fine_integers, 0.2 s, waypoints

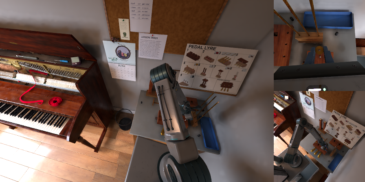R 478 -159 148, 10 -56 -82, -98 -19 1, 24. Base. Camera -2 172 920, 62 18 -76, 28 -96 0
47791,-15909,14808,20726,-17030,6402,2447,0,0,0

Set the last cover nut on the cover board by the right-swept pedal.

47771,-15279,14084,20668,-16987,6491,1,-3,0,3
